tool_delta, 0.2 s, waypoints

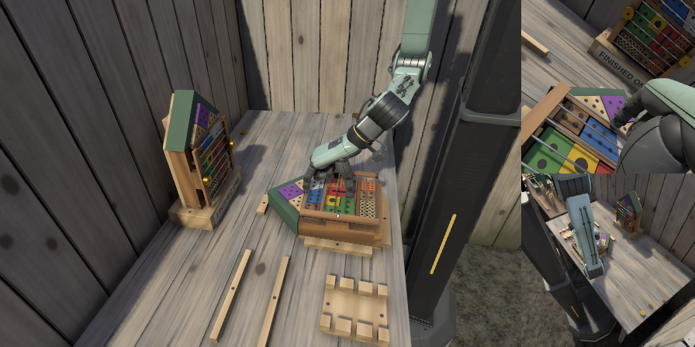R 130 540 631, 0 100 0, -96 0 29, 68, tips 19 -3 149, 20 114 150, 8 53 76, -13 51 68. Base. Camera 637, -6 59 80, 99 10 0

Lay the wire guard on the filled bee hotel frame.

R500500499500500500487t500499500i500501500m500499500r500499500
